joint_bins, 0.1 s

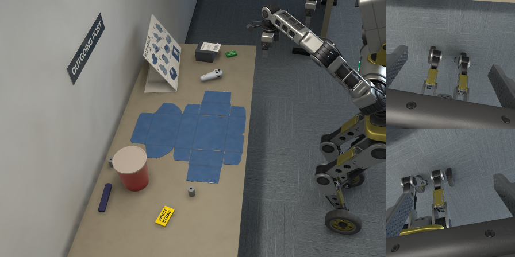R joints -16 136 37 99 -44 94 -147, 375 -276 385, 0 0 -100, 0 -100 0, 110. L joints 135 3 -127 45 -37 103 -148, 509 84 422, 0 0 -100, 0 -100 0, 110. Torso joints 375. Base. Camera 270 1518 1501, 28 -62 -73, -94 -33 -8

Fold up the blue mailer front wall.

128 128 128 128 128 128 128 255 128 129 128 129 128 128 128 255 128 146 128 134
